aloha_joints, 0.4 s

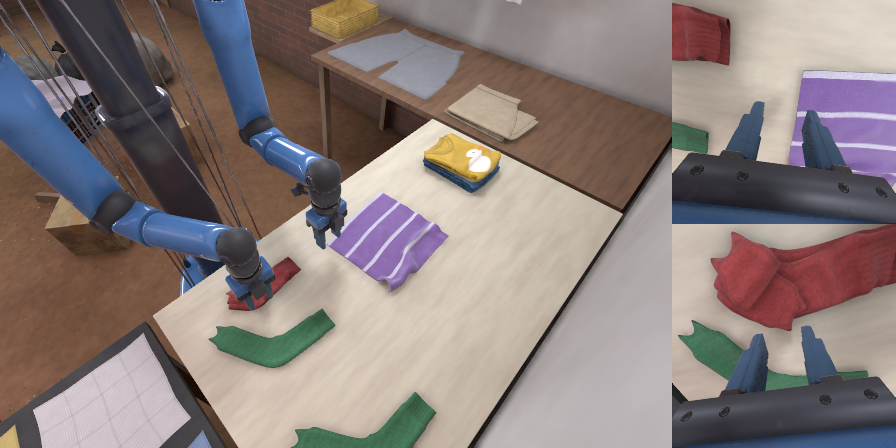R joints -25 4 96 0 -100 31, 424 -52 807, 0 0 -100, 10 100 0, 39. L joints -7 1 107 0 -108 6, 433 176 847, 0 0 -100, 0 100 0, 44. Torso joints 707. Base. Camera 833 -165 1566, -46 42 -78, 70 72 -2
[-0.114, 0.009, 1.872, -0.005, -1.878, 0.110, 0.47, -0.443, 0.069, 1.677, 0.000, -1.746, 0.542, 0.42, 0.707, 0.000, 0.000, 0.000]

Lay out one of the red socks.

[-0.114, 0.009, 1.873, -0.005, -1.878, 0.109, 0.47, -0.437, 0.078, 1.635, 0.001, -1.708, 0.443, 0.42, 0.707, 0.000, 0.000, 0.000]
